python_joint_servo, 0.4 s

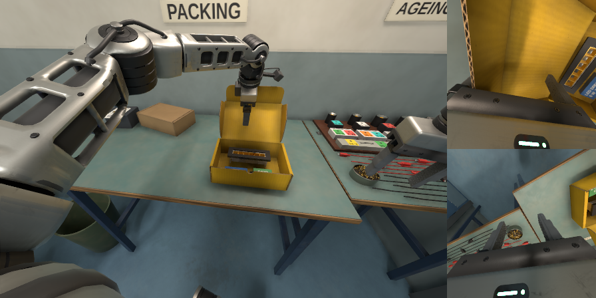R joints 105 53 -89 107 -84 92 -126, 450 -219 153, 17 4 -99, 0 100 4, 66. L joints 110 16 -112 57 -83 74 -37, 646 150 156, 38 9 -92, -90 -22 -39, 108. Torso joints 302. Base. Head 22 38. Camera 120 32 388, 73 29 -62, 37 -93 0
right.servo_j([1.832, 0.931, -1.553, 1.872, -1.464, 1.606, -2.192])
right.gripper.move(0.066)
left.servo_j([1.925, 0.285, -1.948, 0.996, -1.453, 1.288, -0.641])
left.gripper.move(0.108)
torso.move(0.302)
base.move(0.000, 0.000, 0.000)
head.move(0.383, 0.664)

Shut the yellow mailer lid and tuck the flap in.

left.servo_j([1.993, 0.336, -1.919, 1.130, -1.400, 1.380, -0.579])
